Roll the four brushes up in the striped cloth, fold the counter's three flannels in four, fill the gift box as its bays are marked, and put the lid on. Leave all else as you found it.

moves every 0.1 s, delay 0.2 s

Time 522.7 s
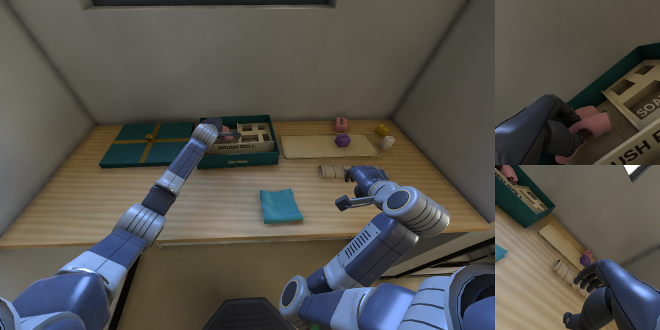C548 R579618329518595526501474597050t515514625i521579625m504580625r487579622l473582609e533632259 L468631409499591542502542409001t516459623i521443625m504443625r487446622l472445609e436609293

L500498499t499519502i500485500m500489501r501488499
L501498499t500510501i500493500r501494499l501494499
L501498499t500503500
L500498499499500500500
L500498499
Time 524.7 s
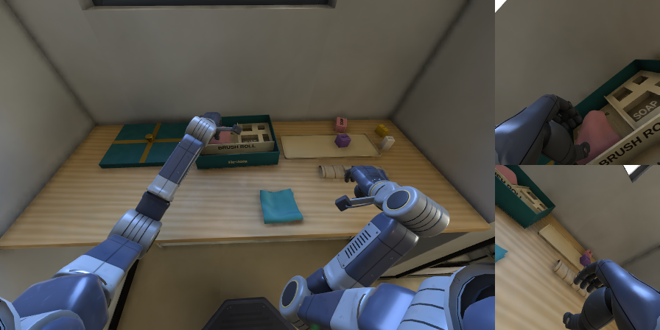C548 R579618329518595526501474597050t515514625i521579625m504580625r487579622l473582609e533632259 L470618398499592540502540408034t515478624i521428625m504429626r488428622l472426609e433612291

L501489487501500500500
L501490488
L500492491
L500493494
hold
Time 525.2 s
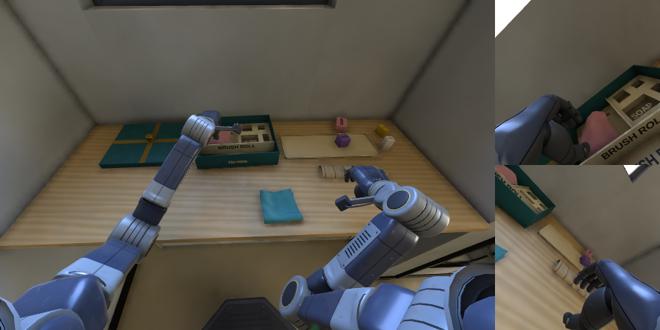C548 R579618329518595526501474597050t515514625i521579625m504580625r487579622l473582609e533632259 L470612392499591541502541409034t515478624i521428625m504429626r488428622l472426609e432613289

L501498498
hold
L500499499
L500500500t500495500i500504500m500505499r500504500l500504500
L500501505t500494500i500505500m500506499r500505500l500505500e498495505
L500502511499500500500i500505500m500506500l500505500
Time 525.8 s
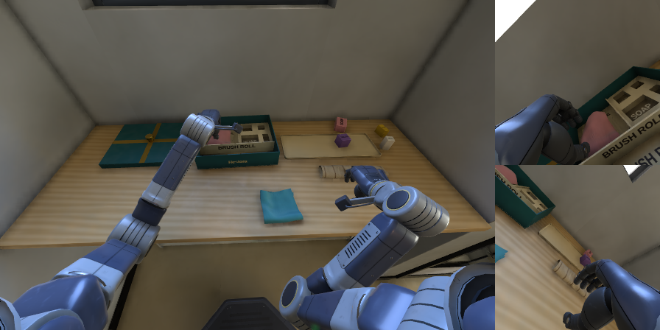C548 R579618329518595526501474597050t515514625i521579625m504580625r487579622l473582609e533632259 L470611391499591541502541409034t515478624i521428625m504429626r488428622l472427609e432613289

L500504517498499500500t500499500i500502500m500501500r500504500l500504500
L501507521498499500500t500495499i500503500m500501500
L501508524498499500500t500498500m500501500
L501508526497498500500t500495499m500502500
L500507528497498499500t500501500m500501500
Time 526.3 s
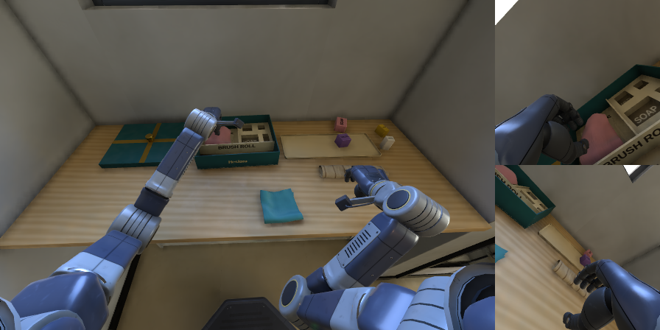C548 R579618329518595526501474597050t515514625i521579625m504580625r487579622l473582609e533632259 L470614400498593538503538407022t515471624i521434625m504434625r488435622l472433609e435607295

L500508528498498499500
L500507526498499500500
L501506522498499500500
L501505517499499500500
L500503512500499500500
